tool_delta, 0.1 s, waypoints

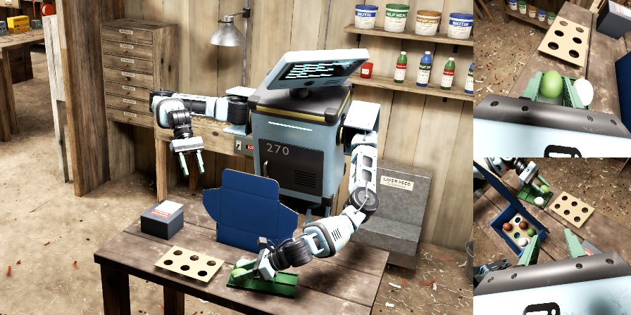R -121 780 1632, 31 70 -64, -90 0 -44, 48. L 50 985 1329, -81 55 21, 25 0 97, 41. Base. Camera 1032, 2 40 91, 100 -4 0

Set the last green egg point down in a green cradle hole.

R499500501 L514505467501500499498 B500500500
